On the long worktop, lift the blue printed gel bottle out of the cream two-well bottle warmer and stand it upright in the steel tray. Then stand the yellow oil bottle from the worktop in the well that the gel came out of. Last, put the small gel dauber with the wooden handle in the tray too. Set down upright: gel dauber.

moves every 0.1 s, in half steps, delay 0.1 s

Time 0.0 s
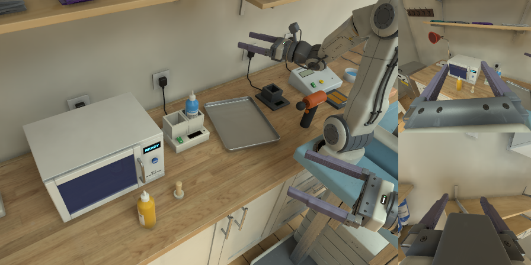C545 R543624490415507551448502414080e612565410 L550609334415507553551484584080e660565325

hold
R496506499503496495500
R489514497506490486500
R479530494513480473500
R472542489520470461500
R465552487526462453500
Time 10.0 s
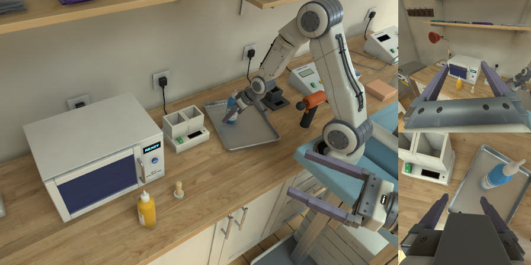C545 R541705478470590531571500570080e580580439 L550609334415507553551484584080e660565325

R421480373500458500500
R421480373498458501500
R419482374498458501500
R419482374498458501500
R419482372501458502500
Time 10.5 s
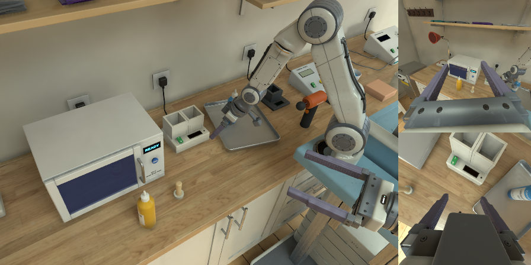C545 R524701452463590520548500588080e576577426 L550609334415507553551484584080e660565325

R420480371501458502500
R422480369501460502500
R422480371498462501500
R420480369498464501500
R420480369498464501500
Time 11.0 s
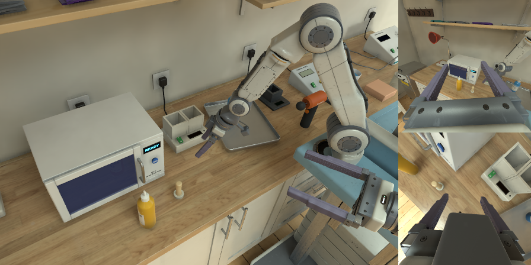C545 R508697426458590509521500598080e572576414 L550609334415507553551484584080e660565325

R422480369501466502500
R424480368501466502500
R424480368501468502500
R424480370498470501500
R425482372498472501500
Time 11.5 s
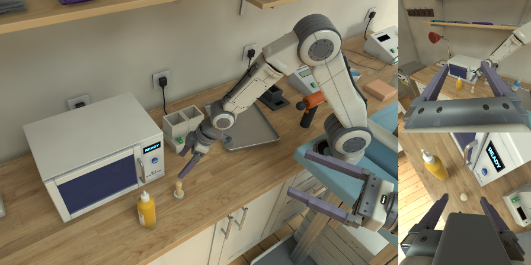C545 R492693400456590499497499600080e567579403 L550609334415507553551484584080e660565325

R427482380498476501500
R439484399499480502500
R455488424499486502500
R474492455
R487496479500496500500
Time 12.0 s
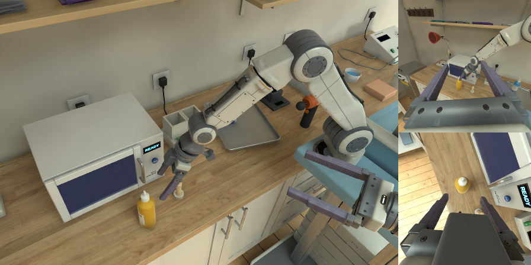C545 R480690380457590492483500598080e561584394 L550609334415507553551484584080e660565325

hold
hold
hold
R492516500
R481534499
R467558495
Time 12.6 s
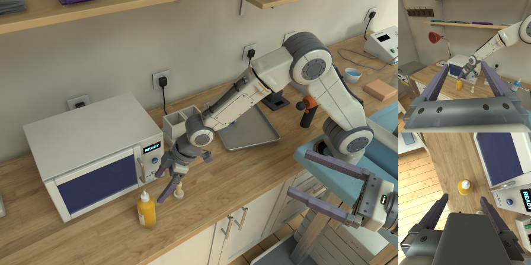C545 R478690377457590492481500598080e560585393 L550609334415507553551484584080e660565325

R458574493
R454586491
R452588491500500500485
R458580492
R465566494
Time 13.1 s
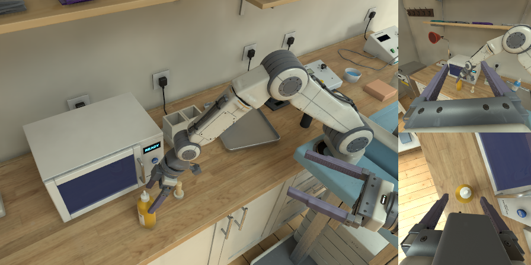C545 R470705376457590492481500598067e549597391 L550609334415507553551484584080e660565325

R474550495
R482534497
R489520499
hold
hold
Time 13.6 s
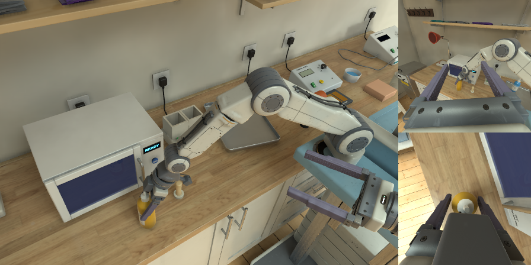C545 R465715375457590492481500598065e543606390 L550609334415507553551484584080e660565325

R500500500498500501484
hold
hold
hold
R502498499
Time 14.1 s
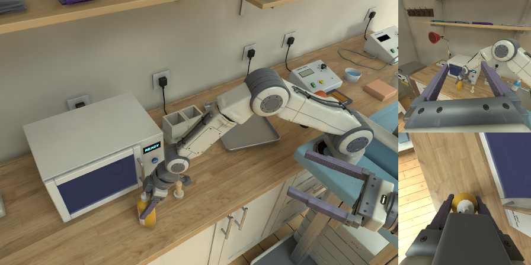C545 R464716375457590491481501598053e543607390 L550609334415507553551484584080e660565325

R502486499500500500495
R502472499
R498448499
R500434500
R500432500
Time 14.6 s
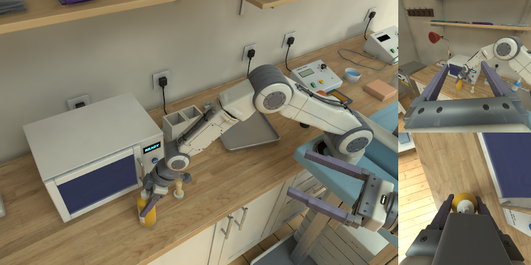C545 R465711375457590491481501598053e544604391 L550609334415507553551484584080e660565325

R500440500
R500460500
hold
hold
hold
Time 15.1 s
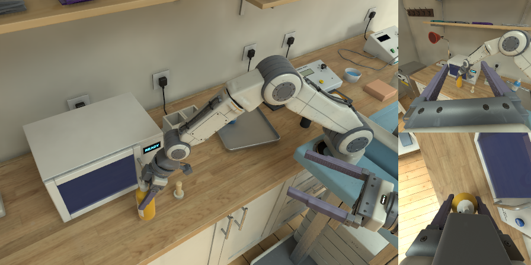C545 R465702375457590491481501598053e548598391 L550609334415507553551484584080e660565325

hold
R510488520500504500500
R521476544500508500500
R537460577500514500500
R546448599500518500500
R554440613500520500500
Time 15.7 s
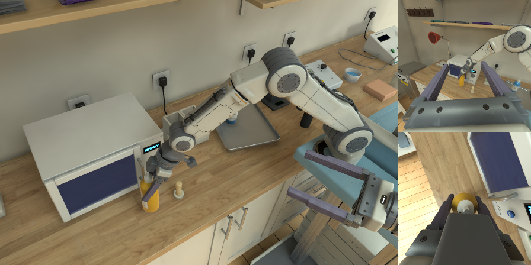C545 R468698383456590493486501599053e551595394 L550609334415507553551484584080e660565325

R556436619502522499500
R558436620502524499500
R557438623502526499500
R556442625500528500500
R552446628500530500500
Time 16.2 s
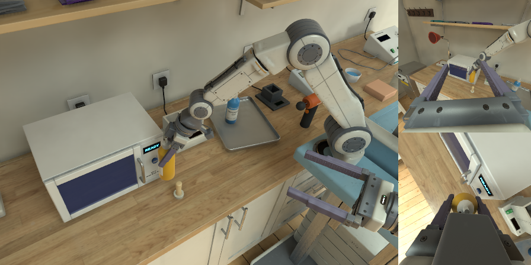C545 R480685407456590501502500600053e563582404 L550609334415507553551484584080e660565325

R549454631500530500500
R546458635500532500500
R543466638500532500500
R539472641500532500500
R534480642501532498500
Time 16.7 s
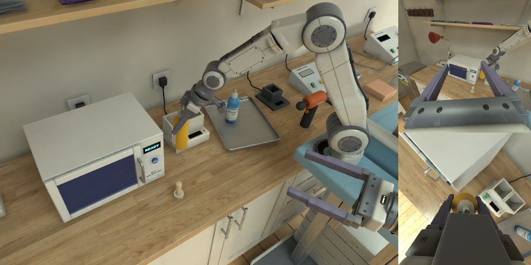C545 R489677435457590510524501597053e573576413 L550609334415507553551484584080e660565325

R528486646502532499500
R524492647502532499500
R523498648500532500500
R520500646500530500500
R518504645500530500500
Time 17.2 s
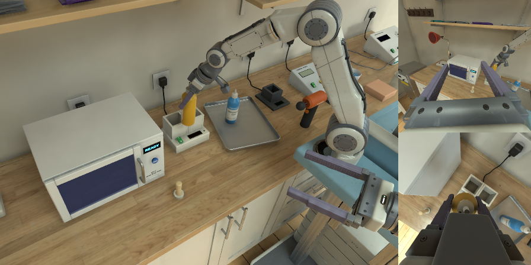C545 R495675465461590519545500589053e575577423 L550609334415507553551484584080e660565325

R517510635502526499500
R516518618502522499500
R512530584502516499500
R508538550
R502530522
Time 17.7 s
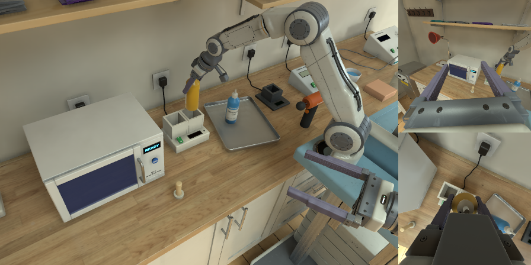C545 R498678488465590525558500581053e571583435 L550609334415507553551484584080e660565325

R502516506501502502500
hold
R502500499
hold
hold
R500514500
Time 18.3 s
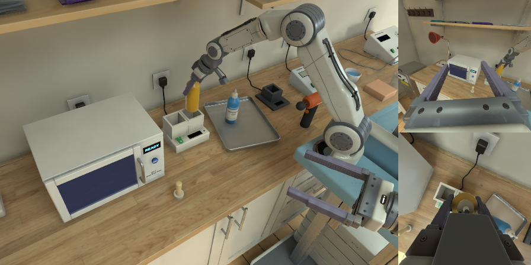C545 R498682491464590527560500580053e570585437 L550609334415507553551484584080e660565325

R501528498
R501542498
R501548498
R502554499
R502564499
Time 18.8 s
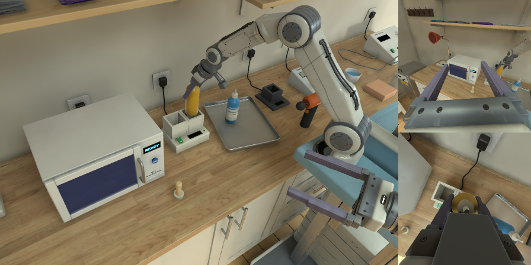C545 R498688491464590527560500580053e568587438 L550609334415507553551484584080e660565325

R500566500
R500566500
R500554500
R502540499
R502524499
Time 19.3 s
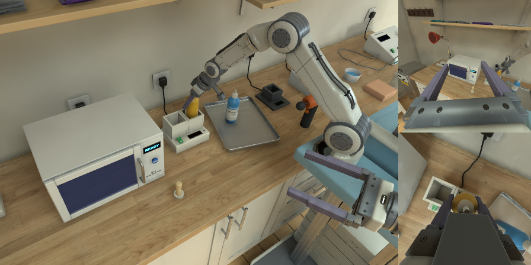C545 R498701491464590527560500580053e563594442 L550609334415507553551484584080e660565325

R502514499500500500518
R500506500
hold
hold
hold
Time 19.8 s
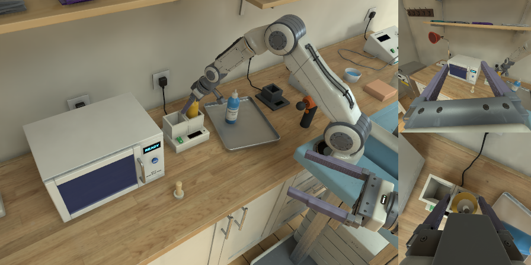C545 R498704491464590527560500580071e562595443 L550609334415507553551484584080e660565325

hold
R517492487499500498510
R535484469499500498486
R554474436499496498500
R561474409498492499500
R547484384498484499500
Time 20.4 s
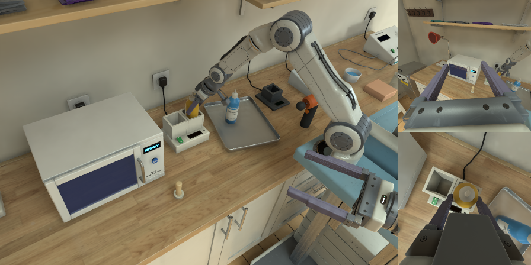C545 R504702485465590526559500580057e565591440 L550609334415507553551484584080e660565325

R526498369498478499500
R503512362499472498500
R488520360499470496500
R479524358499468496500
R475526359499468496500
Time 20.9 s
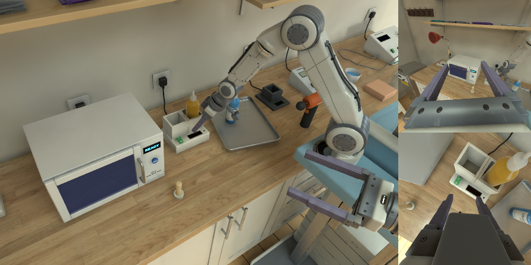C545 R507703458462590519545500589057e567583429 L550609334415507553551484584080e660565325

R473526358499466498500
R474526355499466498500
R474526355498464499500
R474526355498464499500
R475524359498464499500
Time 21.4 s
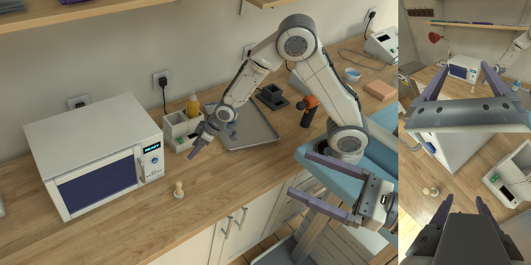C545 R503708432460591511525499597057e561585417 L550609334415507553551484584080e660565325

R477524365499466498500
R481520387499472498500
R487516414500478500500
R491510448
R497504474
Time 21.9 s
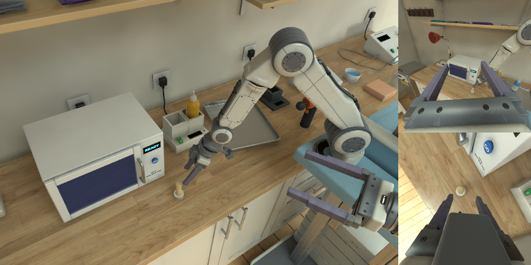C545 R498713406460592501502500600057e556588405 L550609334415507553551484584080e660565325

hold
hold
hold
hold
R492514500
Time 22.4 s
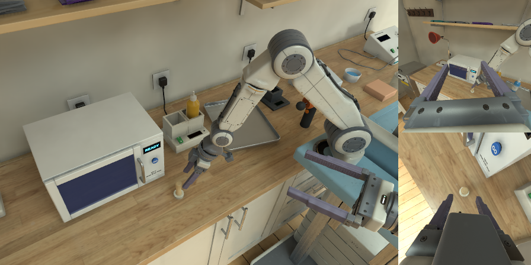C545 R498713404460592500500500600057e555588404 L550609334415507553551484584080e660565325

R484530501500500500477
R471554500
R462566499
R464570498
R468564499
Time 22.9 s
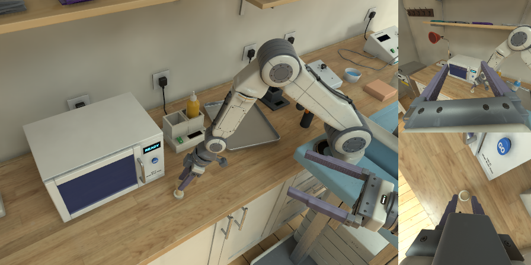C545 R493721404460592500500500600034e550595404 L550609334415507553551484584080e660565325

R477548500
R485534500
R492518500
hold
hold
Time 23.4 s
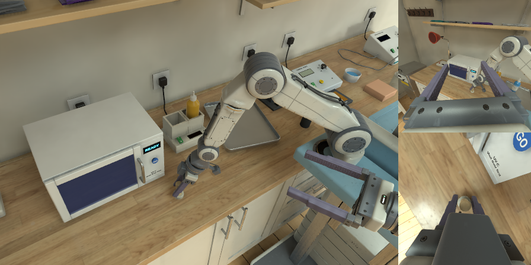C545 R489730404460592500500500600034e543604404 L550609334415507553551484584080e660565325

R500500500500500500484
hold
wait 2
R500498500
R500486500500500500495
R500472500
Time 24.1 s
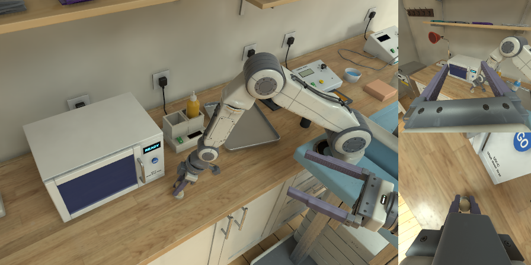C545 R489730404460592500500500600022e543604404 L550609334415507553551484584080e660565325

R500450500
R500436500
R500434500
R501444502
R502466501
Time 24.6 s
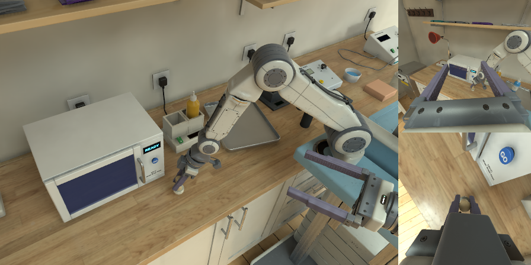C545 R489721404460591500500500600022e548597404 L550609334415507553551484584080e660565325

hold
R500494500
hold
hold
hold
R513500517500504500500
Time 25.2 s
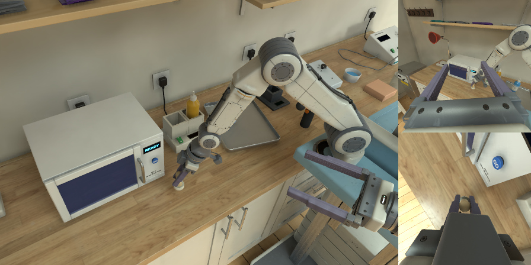C545 R489716404460592500500500600022e550594404 L550609334415507553551484584080e660565325

R530500537500508500500
R551502568500516500500
R566502591500522500500
R575502607500528500500
R581502612500532500500
